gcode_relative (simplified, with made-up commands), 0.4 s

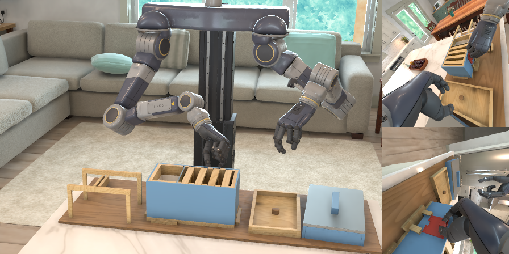R 441 72 124, 69 -7 -72, -1 99 -10, 2, tips 16 35 124, 16 59 125, 6 45 63, -10 43 56, -22 42 51. L 448 297 215, 0 0 -100, -71 70 0, 32, tips 15 -23 124, 24 -70 125, 7 -71 125, -10 -40 66, -22 -39 60. Base. Camera 2058 288 792, -94 -17 -31, -18 98 1

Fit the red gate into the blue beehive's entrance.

T1 G91 G1 X0.1 Y1.5 Z-8.7 A0.0 B0.0 C0.0 S0.0
